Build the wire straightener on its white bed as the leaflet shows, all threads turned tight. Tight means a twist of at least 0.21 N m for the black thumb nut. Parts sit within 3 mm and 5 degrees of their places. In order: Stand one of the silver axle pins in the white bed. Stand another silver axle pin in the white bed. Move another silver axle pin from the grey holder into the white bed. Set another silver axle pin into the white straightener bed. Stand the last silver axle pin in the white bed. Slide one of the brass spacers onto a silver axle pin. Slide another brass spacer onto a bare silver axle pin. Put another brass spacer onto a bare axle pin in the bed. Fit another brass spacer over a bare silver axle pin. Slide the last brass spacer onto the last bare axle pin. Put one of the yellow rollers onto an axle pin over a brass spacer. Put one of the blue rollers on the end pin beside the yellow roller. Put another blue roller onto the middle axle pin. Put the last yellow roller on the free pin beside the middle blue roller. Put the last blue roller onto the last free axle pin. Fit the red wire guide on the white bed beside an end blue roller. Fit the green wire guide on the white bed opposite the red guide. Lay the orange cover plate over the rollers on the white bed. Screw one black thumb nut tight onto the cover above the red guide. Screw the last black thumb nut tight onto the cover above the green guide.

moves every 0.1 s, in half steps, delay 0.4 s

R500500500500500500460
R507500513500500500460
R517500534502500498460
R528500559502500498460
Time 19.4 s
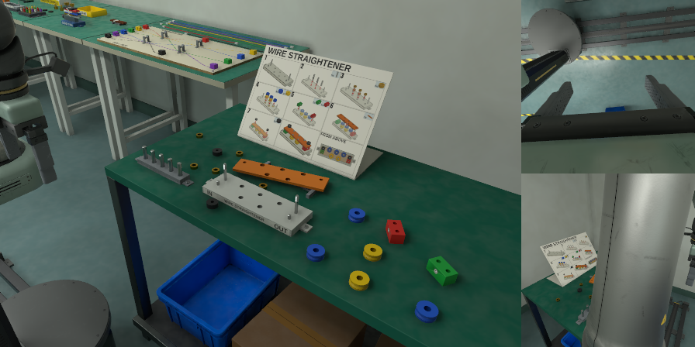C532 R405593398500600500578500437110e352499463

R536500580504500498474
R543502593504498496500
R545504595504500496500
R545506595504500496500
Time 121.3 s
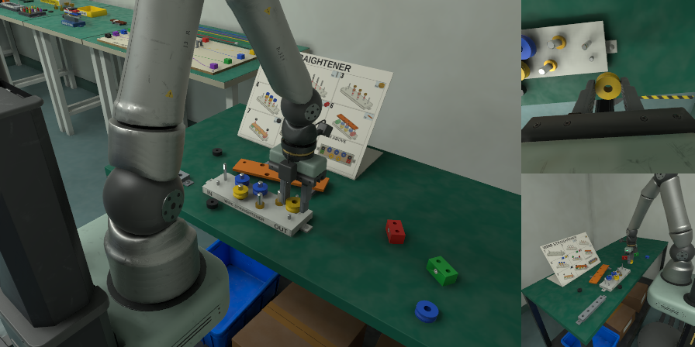C532 R516636433500600500578500438037e474502406

R478522524
R491516509
R498504504
hold
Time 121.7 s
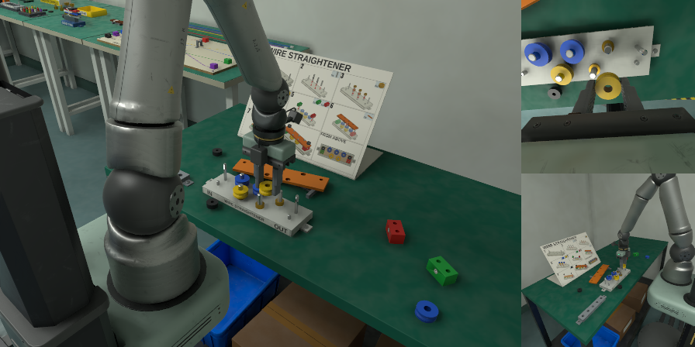C532 R504637447500600499578500438037e469503410

hold
R500504500
R500510500
R500516500
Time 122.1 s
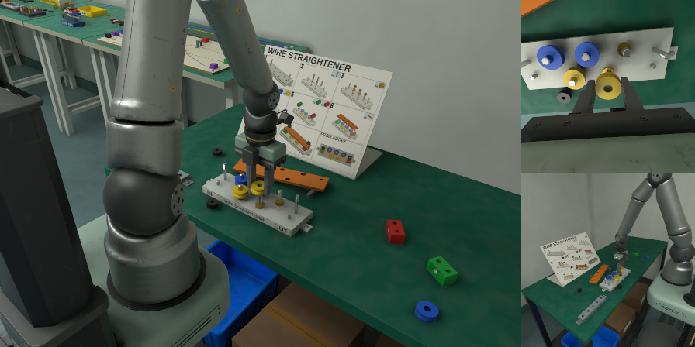C532 R501640450500600500578500438037e469504414

R500520500
R500526500
R500530500
R502528500
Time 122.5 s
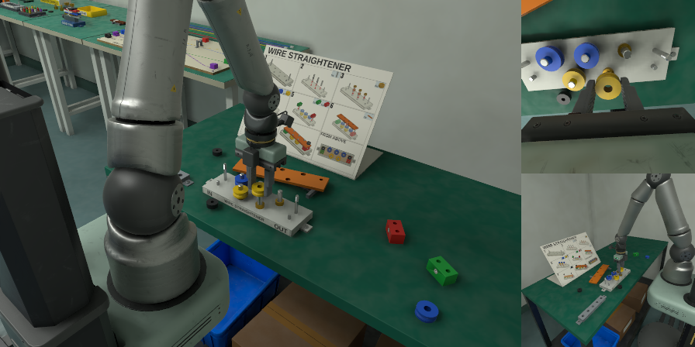C532 R501642450500600500578500438037e470505416

R500522500
R500512500
hold
R500502500
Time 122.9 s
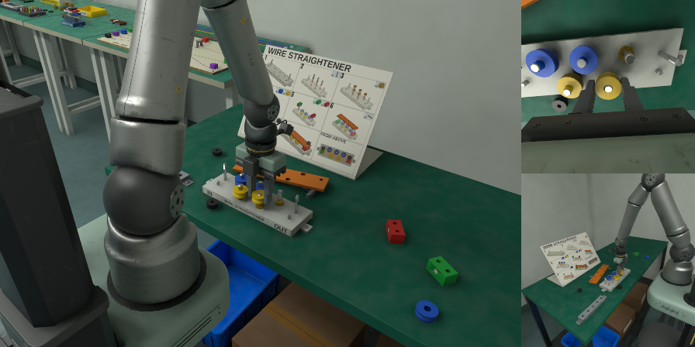C532 R501648450500600500578500438037e473508421

hold
R500502500500500500515
hold
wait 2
R500496500
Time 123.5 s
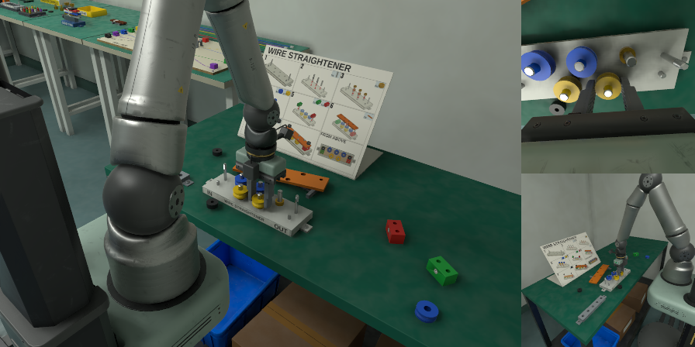C532 R501649450500600500578500438037e473509422

R500478500
R502458498
R513448487
R529450472
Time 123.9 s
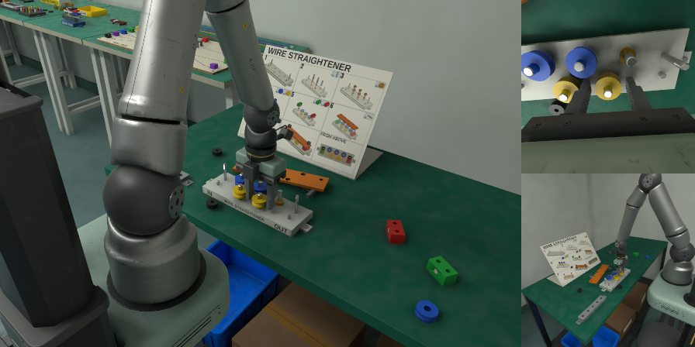C532 R501649450500600500578500437052e473509422

R547464452
R564480438
R571492430
R573498428
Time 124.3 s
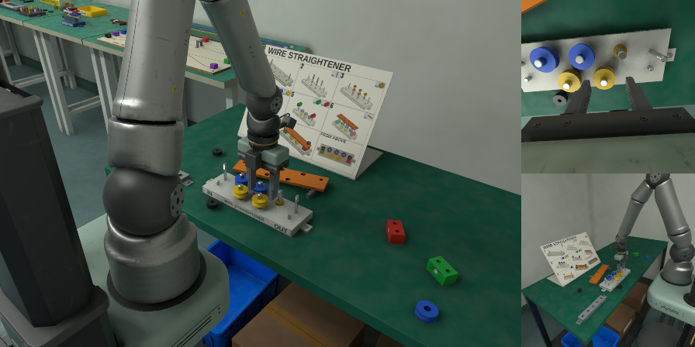C532 R503640448500600500578500438052e470505416

R573500430
R573500430
R571502430
R571502428
